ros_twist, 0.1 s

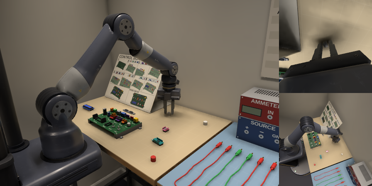R 599 -56 872, 0 0 -100, 48 -88 0, 25. Base. Camera -193 -690 1315, 65 69 -32, 72 -69 -4

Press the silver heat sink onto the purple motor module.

twist: {linear: {x: 0.000, y: 0.003, z: -0.008}, angular: {x: -0.01, y: -0.07, z: 0.00}}
gripper: {position: 0.000}
cmd_vel: {linear: {x: 0.000, y: 0.000}, angular: {z: 0.00}}
